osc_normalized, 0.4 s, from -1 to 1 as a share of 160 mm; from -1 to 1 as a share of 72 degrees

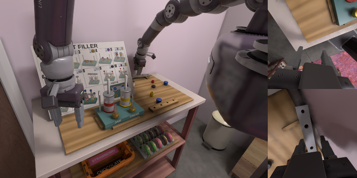R 587 -456 66, 22 -19 -96, 73 -62 29, 47. L 463 190 133, 1 0 -100, -87 -50 -1, 57. Base. Camera 148 371 438, 42 -76 -49, -85 -52 7

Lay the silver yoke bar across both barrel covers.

[-0.002, 0.007, -0.045, 0.000, 0.000, 0.000, 0.00, 0.000, 0.000, 0.000, 0.000, 0.000, 0.000, -0.21, 0.000, 0.000, 0.000]
